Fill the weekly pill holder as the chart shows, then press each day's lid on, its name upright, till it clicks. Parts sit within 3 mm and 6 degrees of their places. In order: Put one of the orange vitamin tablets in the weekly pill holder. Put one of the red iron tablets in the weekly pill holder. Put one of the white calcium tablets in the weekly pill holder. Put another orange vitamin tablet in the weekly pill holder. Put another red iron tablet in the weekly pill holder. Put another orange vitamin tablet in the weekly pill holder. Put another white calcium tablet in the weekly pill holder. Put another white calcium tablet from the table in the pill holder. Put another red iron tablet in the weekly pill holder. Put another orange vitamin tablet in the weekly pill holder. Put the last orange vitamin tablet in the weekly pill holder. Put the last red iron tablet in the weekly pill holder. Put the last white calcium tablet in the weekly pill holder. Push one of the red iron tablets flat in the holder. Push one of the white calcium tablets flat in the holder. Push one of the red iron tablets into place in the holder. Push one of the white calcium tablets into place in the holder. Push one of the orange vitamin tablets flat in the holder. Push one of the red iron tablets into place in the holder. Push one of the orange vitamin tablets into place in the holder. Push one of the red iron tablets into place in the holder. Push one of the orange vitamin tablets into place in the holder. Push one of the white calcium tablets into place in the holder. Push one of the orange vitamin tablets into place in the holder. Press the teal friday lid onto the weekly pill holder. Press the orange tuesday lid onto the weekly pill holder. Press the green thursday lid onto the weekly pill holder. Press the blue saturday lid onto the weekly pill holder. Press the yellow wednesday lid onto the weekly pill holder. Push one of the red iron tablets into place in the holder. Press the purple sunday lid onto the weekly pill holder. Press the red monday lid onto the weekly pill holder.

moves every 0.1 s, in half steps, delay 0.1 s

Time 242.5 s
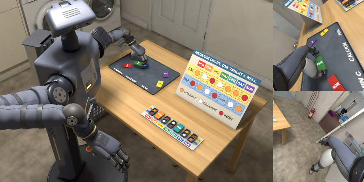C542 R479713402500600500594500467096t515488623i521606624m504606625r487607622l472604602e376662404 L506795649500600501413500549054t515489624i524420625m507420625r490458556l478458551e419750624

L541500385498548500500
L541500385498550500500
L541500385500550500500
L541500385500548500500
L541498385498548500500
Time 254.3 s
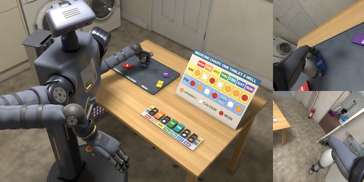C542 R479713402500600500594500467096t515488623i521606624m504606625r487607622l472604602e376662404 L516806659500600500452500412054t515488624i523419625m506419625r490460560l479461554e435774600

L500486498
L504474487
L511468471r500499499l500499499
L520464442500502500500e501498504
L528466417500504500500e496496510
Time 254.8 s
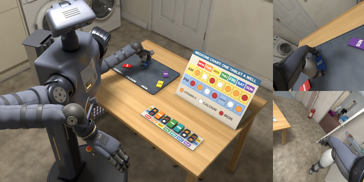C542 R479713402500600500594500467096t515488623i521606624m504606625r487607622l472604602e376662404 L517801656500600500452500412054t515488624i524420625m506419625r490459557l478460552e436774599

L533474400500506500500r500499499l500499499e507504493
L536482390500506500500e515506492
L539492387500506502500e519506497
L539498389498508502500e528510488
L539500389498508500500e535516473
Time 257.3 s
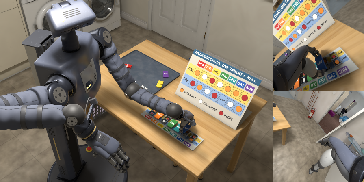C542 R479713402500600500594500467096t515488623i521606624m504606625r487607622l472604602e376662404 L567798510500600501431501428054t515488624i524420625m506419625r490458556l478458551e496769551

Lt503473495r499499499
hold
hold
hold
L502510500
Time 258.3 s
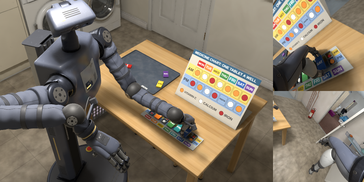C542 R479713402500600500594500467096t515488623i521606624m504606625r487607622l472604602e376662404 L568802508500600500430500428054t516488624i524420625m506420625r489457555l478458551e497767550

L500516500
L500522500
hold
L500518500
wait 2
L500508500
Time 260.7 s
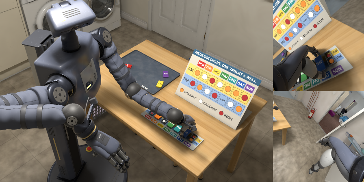C542 R479713402500600500594500467096t515488623i521606624m504606625r487607622l472604602e376662404 L568803508500600500430500428069t515495624i524412625m506411625r490460565l478461559e497768550

L500484502
L496474512
L491468529500496500500
L484470558500494500500
L478476586500490500500e490520563
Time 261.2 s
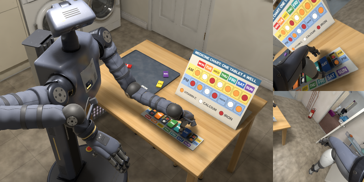C542 R479713402500600500594500467096t515488623i521606624m504606625r487607622l472604602e376662404 L566797512500600500432500427068t515495624i524412625m506411625r490460566l479461559e497768552

L473486603500488502500
L470496611500488502500
L469500613500488500500
L469500613502488500500e451522565
L469500613502488500500e446518556
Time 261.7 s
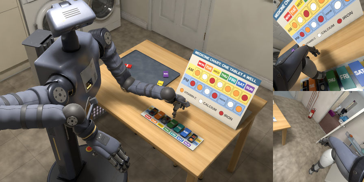C542 R479713402500600500594500467096t515488623i521606624m504606625r487607622l472604602e376662404 L559795541500600499440500420069t515495624i524412625m506411625r490460566l479461559e490774572

L470502611500486500500e440518543
L472500611500486500500e433518525
L469500613502488500500e437514528
L469500613502488500500e441510525
L469502613502486500500e445506527
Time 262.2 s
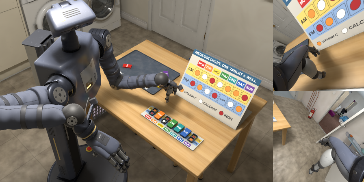C542 R479713402500600500594500467096t515488623i521606624m504606625r487607622l472604602e376662404 L550795571500600500449500414069t515495624i524412625m506411625r490460566l479461559e473779583

L469504613502486500500
L469506613502488500500
L470508611500488500500
L473508603500488500500
L479506578502490500500
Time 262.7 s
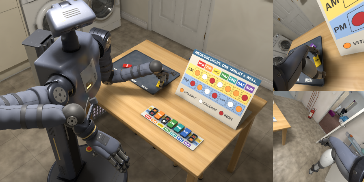C542 R479713402500600500594500467096t515488623i521606624m504606625r487607622l472604602e376662404 L542796602500600499460499408069t515495624i524412625m506411625r490460566l479461559e460779593

L486506548502494500500
L494506521
L499502506
hold
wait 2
L500518500e493498503
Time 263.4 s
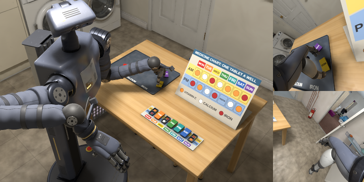C542 R479713402500600500594500467096t515488623i521606624m504606625r487607622l472604602e376662404 L540797611500600500463500407069t515495624i524412625m506411625r490460566l479461559e455778597

L500536500e486498500
L498538500e486500498
L498530500
L500520500
L500512500
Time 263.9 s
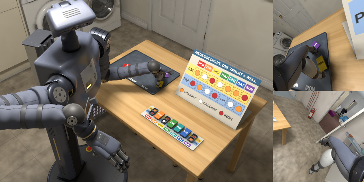C542 R479713402500600500594500467096t515488623i521606624m504606625r487607622l472604602e376662404 L539805611500600500463500407069t515495624i524411625m506411625r490460566l479461559e452778597

hold
hold
Lt500495500i500505500m500504500
Lt500494500i500506500m500505500
Li500506500
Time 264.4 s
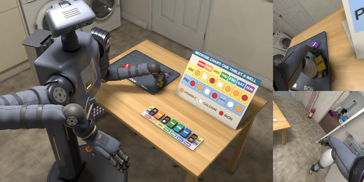C542 R479713402500600500594500467096t515488623i521606624m504606625r487607622l472604602e376662404 L539806611500600500463500407068t515494624i524412625m506412625r490460566l479461559e452778597

Lt500495500i500505500m500505500
Lt500495500i500505500m500505500
Lt499500500i500501500
Lt500499500m500500501
Lt500489500i500505500m500503500r500500499l500500499
Lt501478498i499510500m500508499r500500497l500500497
Lt502472496i499513499m500512498l501500497
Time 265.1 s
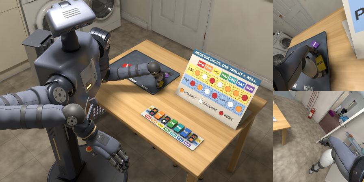C542 R479713402500600500594500467096t515488623i521606624m504606625r487607622l472604602e376662404 L539806611500600500463500407056t515490624i524419625m506419625r490460566l479461559e452778597

Lm500512497r500500497
Lt502473495i499515498m499514497r500500497l501499498
Ll500500498
Lr500500497l500500498
Lt502473495m500513497r500500497l500500498
hold
L500494500r500499497l500499498
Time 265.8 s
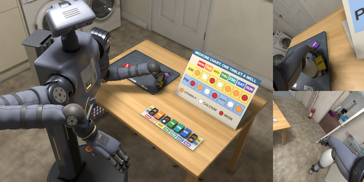C542 R479713402500600500594500467096t515488623i521606624m504606625r487607622l472604602e376662404 L539806611500600500463500407054t515488624i524419626m506419625r490460559l479460554e452778597

L500486500
L503474494500508500500
L502468486500518500500r500499499l500499499
L500466474500532500500
L500466464500548500500
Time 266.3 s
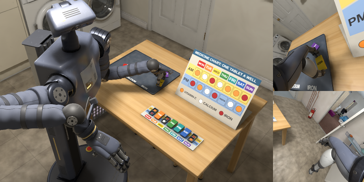C542 R479713402500600500594500467096t515488623i521606624m504606625r487607622l472604602e376662404 L540800609500600500455500411054t515488624i524419626m506419625r490459557l478459552e452777598

L501472456500558500500r500499499e477480543
L502482452500564500500e476476549
L502492450500566500500e478474549
L502498450498564500500
L502500450498564500500
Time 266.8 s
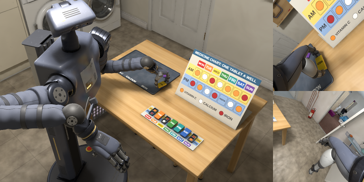C542 R479713402500600500594500467096t515488623i521606624m504606625r487607622l472604602e376662404 L540795596500600501414500449054t515488624i524419626m506419625r490458556l478458551e447772609

L502500450498566500500
L502500450500566500500
L502500452500566500500
L502500452498566500500
L502502450498564500500
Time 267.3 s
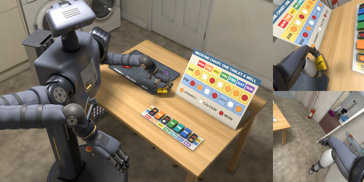C542 R479713402500600500594500467096t515488623i521606624m504606625r487607622l472604602e376662404 L540795582500600501400500508054t515488624i524419626m506419625r490458556l478458551e447763622

L502500450498564500500
L502500450498566500500
L504500452500566500500
L504500452500564500500
L504500450498564502500
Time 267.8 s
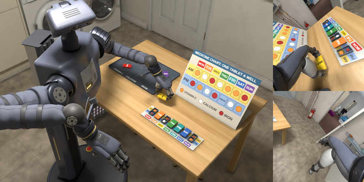C542 R479713402500600500594500467096t515488623i521606624m504606625r487607622l472604602e376662404 L541795569500600501423500564054t515488624i524419626m506419625r490458556l478458551e460752634

L504500450498566502500
L506498452500566500500e571490489
L504498452500564500500e565508474
L504500450498564500500
L504500450498566500500
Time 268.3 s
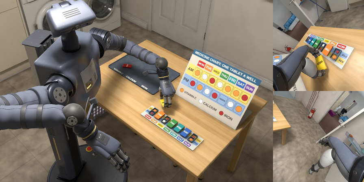C542 R479713402500600500594500467096t515488623i521606624m504606625r487607622l472604602e376662404 L541795555500600501473499596054t515488624i524419626m506419625r490458556l478458551e479747634

L502498450500566500500
L502500450500566500500
L502504450500566500500
L502508450500564500500
L502510450500562500500
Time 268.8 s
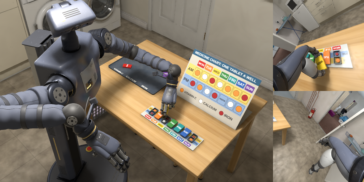C542 R479713402500600500594500467096t515488623i521606624m504606625r487607622l472604602e376662404 L542796541500600500534500594054t515488624i524419626m506419625r490458556l478458551e496752619

L504510454500560500500
L502510466500546500500
L500510478500528500500
L500506490500514500500
hold
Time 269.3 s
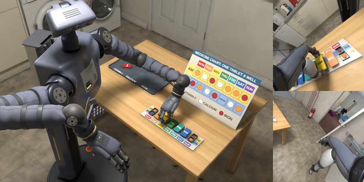C542 R479713402500600500594500467096t515488623i521606624m504606625r487607622l472604602e376662404 L542799532500600500570500572054t515488624i524419626m506419625r490458556l478458551e508754603

Lt503473495i498515498
hold
hold
L500510502500498500500
L500518502
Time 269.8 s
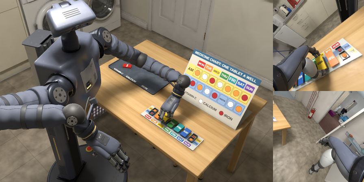C542 R479713402500600500594500467096t515488623i521606624m504606625r487607622l472604602e376662404 L542799532500600500570500571054t516488625i523419626m506419625r490458556l478458551e508754602

L500518500500498500500
L500514500
L500514500
L500514500
L500516500
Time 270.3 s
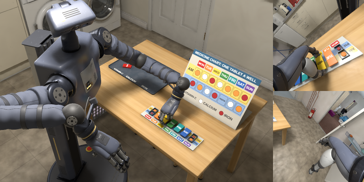C542 R479713402500600500594500467096t515488623i521606624m504606625r487607622l472604602e376662404 L542803532500600500569500572054t516488624i523419626m506419625r490458556l478458551e507755602

L500522502
L500522502
Lt501472495i499514498
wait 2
L500508502
L500498502t501479497i499510499m500509499
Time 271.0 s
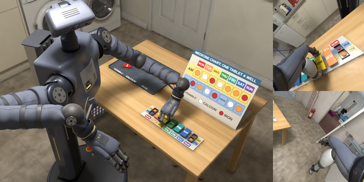C542 R479713402500600500594500467096t515488623i521606624m504606625r487607622l472604602e376662404 L542804532501600500569500572054t516489624i524420625m507420624r490458556l478458551e507756602

Lt500493500i500503500m500503500
Lt500501500i500499500m500499500
L500500502t500502500i500498500m500499500
Lt500503500i500497500m500497500
Lt500504500i500496500m500496500
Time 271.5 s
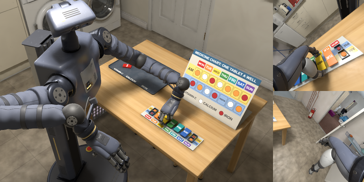C542 R479713402500600500594500467096t515488623i521606624m504606625r487607622l472604602e376662404 L542803532500600500569500572058t516491624i524418625m507418625r490458556l478458551e507756602

Lt500505500i500494500m500493500r500500503l500501501
Lt500503500i500496500m500496500r500501504l501502505
Lr500502507l500501504
Lt499500500r500500504l500501503
Lr500500504l500500502
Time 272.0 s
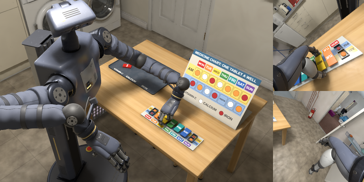C542 R479713402500600500594500467096t515488623i521606624m504606625r487607622l472604602e376662404 L542803532500600500569500572068t516495624i524412625m507412625r490458559l478460554e507756602

Lr500500502
Ll501500502
Lr500500502
Lr500500502l500500502
Lr500501501
L500494500r500501501
L500484498
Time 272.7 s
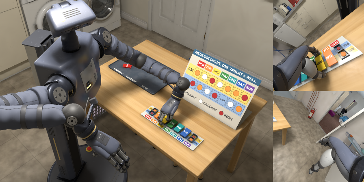C542 R479713402500600500594500467096t515488623i521606624m504606625r487607622l472604602e376662404 L542803532500600500569500572068t515495624i524412625m507412625r490460566l478460559e507756602

L505476497l501501501
L511472492
L524470480
L531474469
L522484475
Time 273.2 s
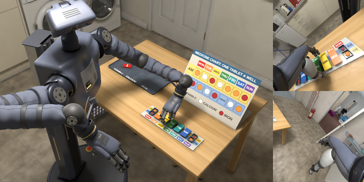C542 R479713402500600500594500467096t515488623i521606624m504606625r487607622l472604602e376662404 L546796529500600500569500572068t515495624i524412625m507412625r490460566l479461560e510754600

hold
hold
L500500502
hold
hold
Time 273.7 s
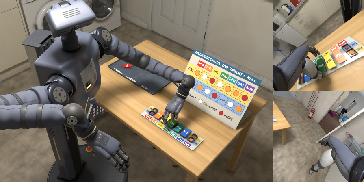C542 R479713402500600500594500467096t515488623i521606624m504606625r487607622l472604602e376662404 L548795527500600500569500572068t515495624i524412625m507412625r490460566l479461560e512753596

hold
hold
Lt501499500i500499500
Lt516493501i501490499m500496501r500500501
Lt544468494i501473493m499483501r500502514l500501504
Lt555443478i502457481m499462495r496476546l496492529
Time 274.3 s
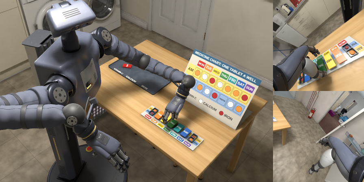C542 R479713402500600500594500467096t515488623i521606624m504606625r487607622l472604602e376662404 L548795527500600500569500572069t524492625i524406625m507410626r490460567l479461560e512753596

Lt538426460i502458475m498444480r492425548l487458544
Lt500428455m498455478r492395514l479424525
Lt486454468m499475482r496418486l484425498
Lt483478486i500495495m499496496r500472486l493461487
Lt492496500i501501502m500511509r501498497l499487490
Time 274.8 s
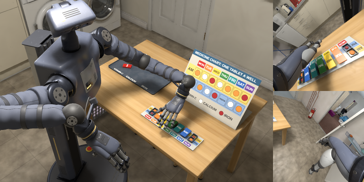C542 R479713402500600500594500467096t515488623i521606624m504606625r487607622l472604602e376662404 L548795527500600500569500572033t566403577i527360600m505350606r482364607l460393599e512753596

Lt494507510i501512511m500551522r501523514l500504502
Lt489515516i502520517m501596500r505574509l507542513
Lt481520516i502523516m501594457r507598472l517577493
Lt480515510i502516510m500558442r506573445l517571463
Lt485509504i501509505r503529448l517536454
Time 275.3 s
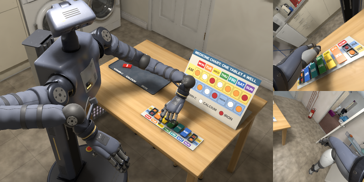C542 R479713402500600500594500467096t515488623i521606624m504606625r487607622l472604602e376662404 L548795527500600500569500572000t543414592i529380616m505455593r489452600l465446597e512753596

Lt493504500i500508504r501503477l506505469
Lt498503501i499506503m500500493r500500494l501500490
Lt500503500r500499495l500500495
L502500498498492502500l500500498
L505500497498482502500r500500498
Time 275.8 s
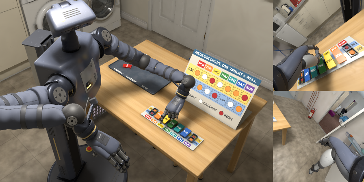C542 R479713402500600500594500467096t515488623i521606624m504606625r487607622l472604602e376662404 L548795527500600500569500573000t533421594i529390621m505460565r490463560l478463555e512753596

L510500491498468502500r500500499
L512502486496454501500
L513502484496444501500
L515502484498438502500
L517502483498436500500
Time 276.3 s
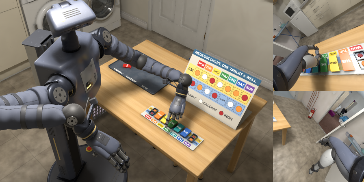C542 R479713402500600500594500467096t515488623i521606624m504606625r487607622l472604602e376662404 L551795523499600497536503593000t533422594i529390622m505460564r490463559l478463554e508756600

L515502480498434500500
L515502480498434500500
L515504480500436500500
L515502480500436500500e470526487
L515502480500436498500e469532479
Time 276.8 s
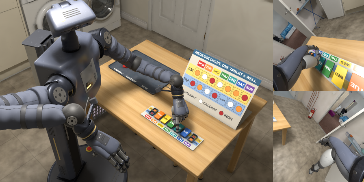C542 R479713402500600500594500467096t515488623i521606624m504606625r487607622l472604602e376662404 L556796518501600496476504597000t533422594i529390622m505460564r490463559l478463554e501761602

L513504480500436498500e471534469
L515504480500436500500e472534459
L515502480500434500500
L515504480500434500500
L515504480500438500500
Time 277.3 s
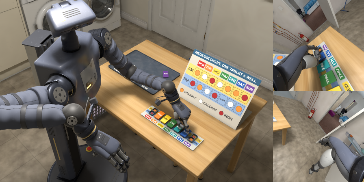C542 R479713402500600500594500467096t515488623i521606624m504606625r487607622l472604602e376662404 L560797513503600497425504566000t533422594i529390622m505460564r490463559l478463554e493770593

L515504482500442500500
L510502487502454498500
L506502491502470498500
L503502496502486500500
hold
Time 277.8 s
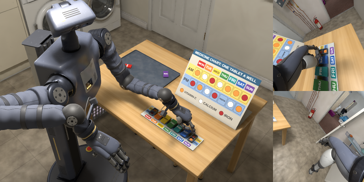C542 R479713402500600500594500467096t515488623i521606624m504606625r487607622l472604602e376662404 L563798510504600498405504531000t533422594i529390622m505460564r490463559l478463554e488775578

hold
L500500500
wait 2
L500514500
L500528498
L500532498
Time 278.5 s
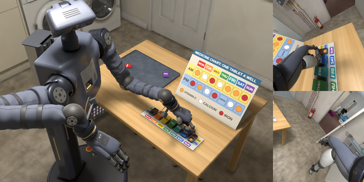C542 R479713402500600500594500467096t515488623i521606624m504606625r487607622l472604602e376662404 L563800510504600499405504530000t533422594i529390622m505460564r490463559l478463554e488775577

L500528500
L500524500
L500518500
L502510502
hold
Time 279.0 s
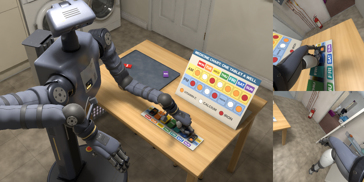C542 R479713402500600500594500467096t515488623i521606624m504606625r487607622l472604602e376662404 L563806509504600499405504530000t533422594i529390621m505460564r490463559l478463554e486776577

L502506502
L504506503
L503502505
L501500504
L502496502
L502490500
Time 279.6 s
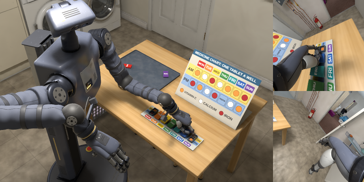C542 R479713402500600500594500467096t515488623i521606624m504606625r487607622l472604602e376662404 L563805510504600498405505530000t533422594i529390621m505460564r490463559l478463554e486776577

L502482500
L500472502
L502460511
L507456519
L505470517
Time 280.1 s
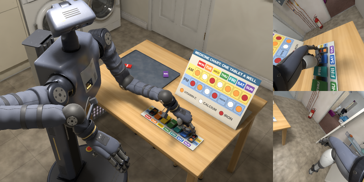C542 R479713402500600500594500467096t515488623i521606624m504606625r487607622l472604602e376662404 L563801510504600499405504530000t533422594i529390622m505460564r490463559l478463554e488775577

hold
hold
hold
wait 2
L496504487500486500500
L490506472500472500500e500502465
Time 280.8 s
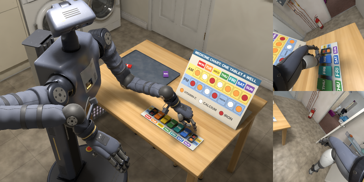C542 R479713402500600500594500467096t515488623i521606624m504606625r487607622l472604602e376662404 L564796513504600499405504530000t533422594i529390622m505460564r490463559l478463554e489774578

L484506463500464500500e512496465
L486508463500462500500e521492471
L491506478500476500500e521490483
L497502493500492502500e516492501
Le509494506
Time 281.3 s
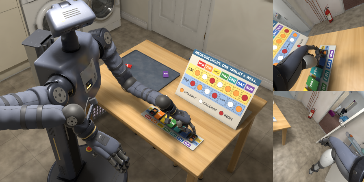C542 R479713402500600500594500467096t515488623i521606624m504606625r487607622l472604602e376662404 L561798505504600500400504503000t533422594i529390622m505460564r490463559l478463554e492773571

hold
hold
hold
L502514502
L502526502
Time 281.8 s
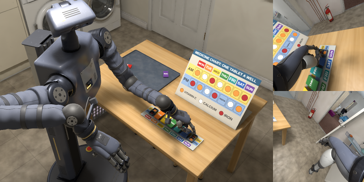C542 R479713402500600500594500467096t515488623i521606624m504606625r487607622l472604602e376662404 L561798505503600500400503502000t533422594i529390622m505460564r490463559l478463554e493773572

L500530502
L498528502
L498524500
L500520500
L502510500
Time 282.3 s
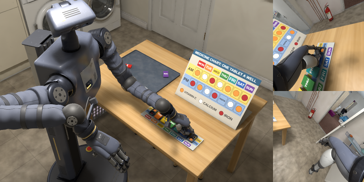C542 R479713402500600500594500467096t515488623i521606624m504606625r487607622l472604602e376662404 L561804505503600500400503502000t533422594i529390622m505460564r490463559l478463554e491774572

L504506503
L505506505
hold
L503502505
L501500504
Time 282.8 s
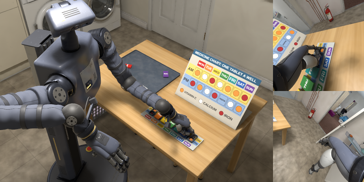C542 R479713402500600500594500467096t515488623i521606624m504606625r487607622l472604602e376662404 L562805505504600499400504502000t533422594i529391622m505460564r490463559l478463554e491774573

L502496502i500499499
L502490502
L502482500
L500472502
L500462512i500500501
